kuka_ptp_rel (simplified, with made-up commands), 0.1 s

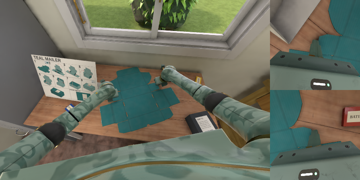R joints 39 27 -47 61 55 -68 36, 560 -286 21, 34 0 -94, 12 -99 4, 0. L joints 37 11 -58 71 41 -89 84, 500 100 21, 33 10 -94, 13 -99 -6, 0. Torso joints 426. Base. Head -10 56. Camera 109 -12 671, 55 -10 -83, -17 -98 0

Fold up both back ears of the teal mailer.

R: PTP_REL {A1 0.11, A2 0.49, A3 0.59, A4 2.38, A5 1.90, A6 -2.31, A7 1.37}
R: GRIP(0.4)
L: PTP_REL {A1 0.24, A2 -0.14, A3 0.61, A4 1.55, A5 1.14, A6 -1.41, A7 0.76}
